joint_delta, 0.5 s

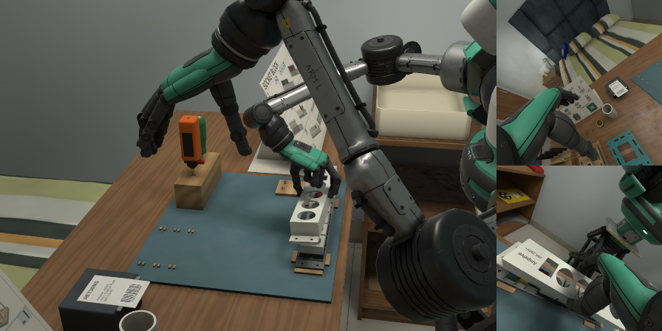R joints 87 43 -98 83 117 -109 -134, 396 -221 111, -12 1 -99, -99 6 12, 54, tips 15 12 125, 24 81 125, 7 81 125, -10 42 56, -22 42 51. L joints 93 56 -43 98 72 -105 31, 497 299 462, 0 -1 -100, -100 0 0, 96, tips 15 12 123, 21 -106 124, 4 -106 125, -13 -107 122, -28 -104 102. Torso joints 299. Base. Camera 286 948 775, 20 -87 -45, -98 -20 -3

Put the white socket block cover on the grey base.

R495492497501484495479485t504538490i499481497m499482495r500500500l500500500 B500500500
